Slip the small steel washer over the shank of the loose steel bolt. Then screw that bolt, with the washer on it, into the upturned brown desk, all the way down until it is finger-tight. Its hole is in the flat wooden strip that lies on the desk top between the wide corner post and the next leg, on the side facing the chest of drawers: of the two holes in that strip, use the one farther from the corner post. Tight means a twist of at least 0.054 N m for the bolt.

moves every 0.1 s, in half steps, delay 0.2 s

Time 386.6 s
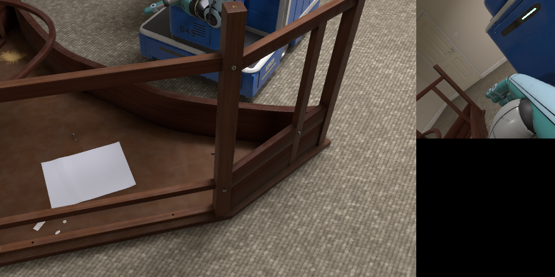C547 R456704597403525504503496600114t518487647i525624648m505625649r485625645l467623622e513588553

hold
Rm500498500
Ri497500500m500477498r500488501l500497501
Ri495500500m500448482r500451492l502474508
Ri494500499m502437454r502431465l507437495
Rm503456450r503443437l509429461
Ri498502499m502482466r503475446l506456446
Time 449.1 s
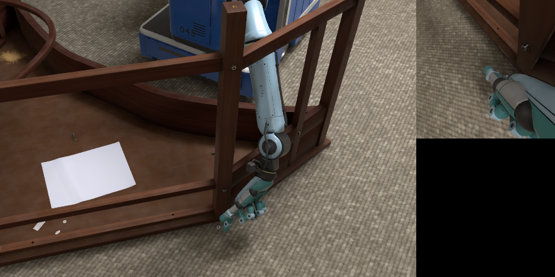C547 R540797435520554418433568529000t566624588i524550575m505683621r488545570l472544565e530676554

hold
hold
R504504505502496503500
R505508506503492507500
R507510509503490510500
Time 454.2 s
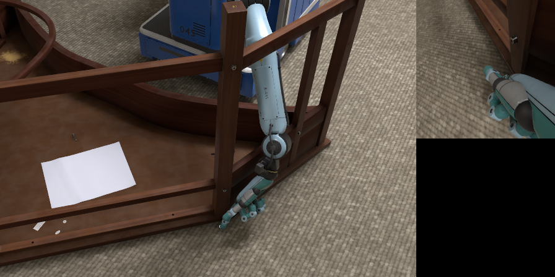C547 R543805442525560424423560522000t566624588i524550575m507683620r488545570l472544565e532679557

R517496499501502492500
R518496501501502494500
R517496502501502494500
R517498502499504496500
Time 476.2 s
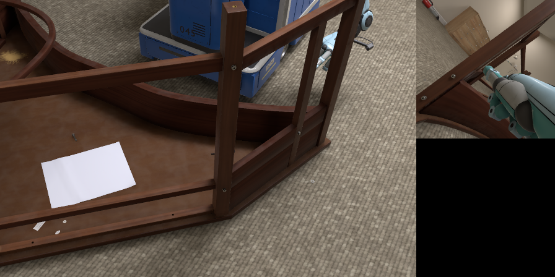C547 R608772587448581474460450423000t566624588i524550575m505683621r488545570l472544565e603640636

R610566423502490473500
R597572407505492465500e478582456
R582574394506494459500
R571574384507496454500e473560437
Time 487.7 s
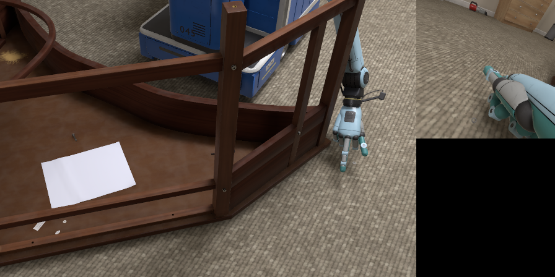C547 R636813531521597488462497408000t566624588i524550575m505683621r488545570l472544565e589664598

hold
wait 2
Ri500500501
Rt513490505i500494514m500491509
Rt527461525i500500548m499447528r500501501
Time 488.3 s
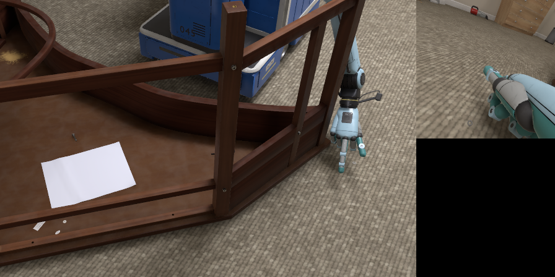C547 R634813530521597486463495407000t566624588i524550575m505683621r488545570l472544565e587665597

Rt516426546i499535569m500392511r500502504l501501502
Rt475401553i497571555m502389464r500502507l502502504
Rt430402534i497569521m503431440r500502507l503502505
Rt442438513i495537499l502501504
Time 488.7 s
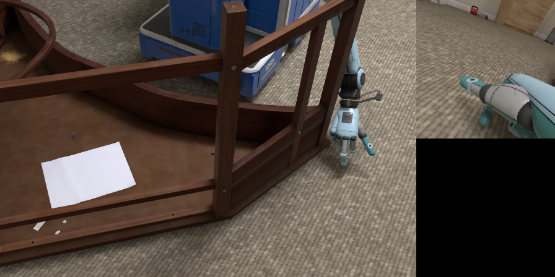C547 R634813530521597486463495407000t590570624i524566641m505594644r488546573l472545566e587665597

Rt463469498i496516496
Rt486490497l501501501
Rm500500499
hold
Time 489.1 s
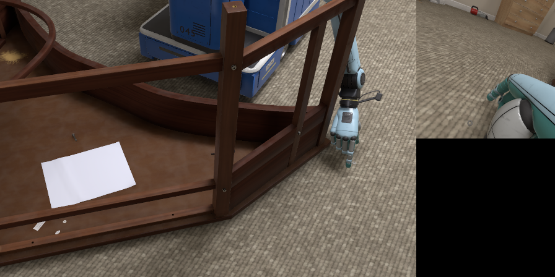C547 R634813530521597486463495407080t523490648i518623648m507552589r488548579l474546571e587665597

hold
R509514495t500506501i500498501
R518530491t500509501i500495501
R523540487t500511501i500492502
R521536488t500511500i500492500
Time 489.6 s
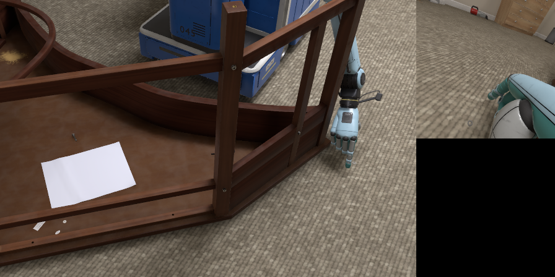C547 R634814530521597486463495407081t518489647i518624648m507552589r488548579l475547571e587665597

R515528490t500511500i500493499
R512520493t500511500
Rt502511497i500494499
Rt504514492i500493500
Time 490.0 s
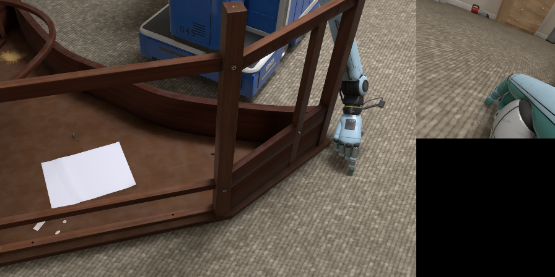C547 R638819528521597487463495407061t516502648i518611650m507552589r488548579l475547571e586674598

Rt505515491i500491495
R499512498t502510490i500490490
Rt501507489i500489485
Rt501509490i501491485
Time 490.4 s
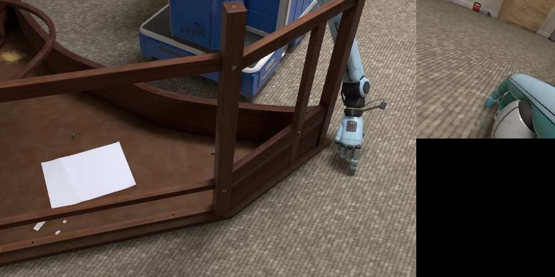C547 R639821527521597488463496407044t518515641i518602648m507552589r488548579l475547571e585676598

R500498500t502510494i502491491
Rt502511497i502491496
Ri501490499
Rt500504500i500495500
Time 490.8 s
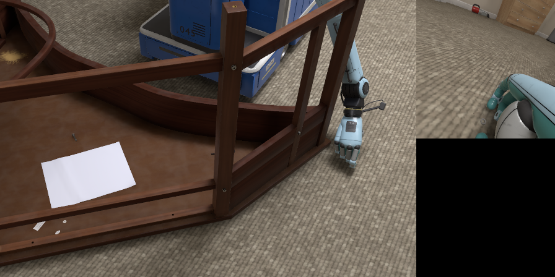C547 R639822528521597486463495407026t519525629i519587630m507552589r488548579l475547571e585678599

Rt499500500i500495500
Rt500499500
Rt500501500
Ri500499500
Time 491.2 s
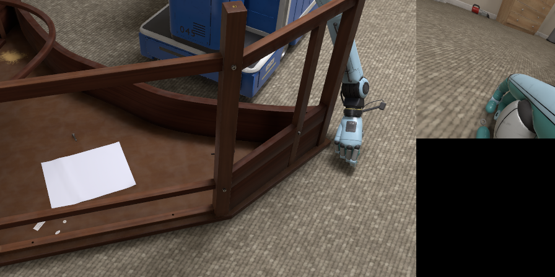C547 R639821528521597486463495407015t520533628i520579629m507552589r488548579l475547571e585678599

R499502498t500503499i500496499m500500499r500500499l500500499
R498508494t500502500i500499500m500501500r500501500l500499500
R494514489t500503499i500497499m500500499r500500499l500500499
R496516488t500501500i500501500m500500501r500500501l500500501
R497512490
